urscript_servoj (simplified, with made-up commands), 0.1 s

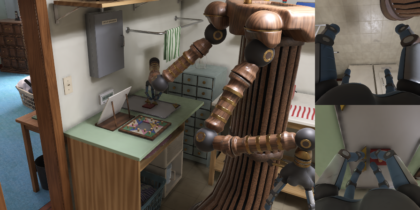R joints 10 45 87 96 -45 -97 -104, 333 -745 63, 0 1 -100, 100 3 0, 31, tips 0 -25 179, 24 0 179, 0 25 179, -25 0 179. L joints 10 38 103 129 -41 -114 -45, 80 622 137, 0 0 -100, 0 -100 0, 195, tips 0 110 179, 110 0 179, 0 -110 179, -110 0 179. Torso joints 564. Base. Camera 823 1430 959, -21 -89 -39, -97 23 1
right: servoj([0.1736, 0.7853, 1.5135, 1.6748, -0.7859, -1.6939, -1.8110])
right: rq_move(215)
right: set_thumb([0.000, -0.025, 0.179])
right: set_index([0.024, 0.000, 0.179])
right: set_middle([0.000, 0.025, 0.179])
right: set_ring([-0.025, 0.000, 0.179])
left: servoj([0.1750, 0.6582, 1.7956, 2.2598, -0.7094, -1.9835, -0.7855])
left: rq_move(0)
left: set_thumb([0.000, 0.110, 0.179])
left: set_index([0.110, 0.000, 0.179])
left: set_middle([0.000, -0.110, 0.179])
left: set_ring([-0.110, 0.000, 0.179])
set_torso([0.564])
set_base([0.000, 0.000, 0.0000])

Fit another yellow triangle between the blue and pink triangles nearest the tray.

right: servoj([0.2196, 0.7877, 1.4975, 1.6328, -0.7842, -1.6658, -1.8180])
right: set_thumb([0.000, -0.024, 0.178])
right: set_index([0.024, 0.000, 0.178])
right: set_middle([0.000, 0.024, 0.179])
right: set_ring([-0.024, 0.000, 0.179])
left: servoj([0.1734, 0.6584, 1.7970, 2.2593, -0.7083, -1.9808, -0.7843])
set_base([0.000, 0.000, 0.0001])
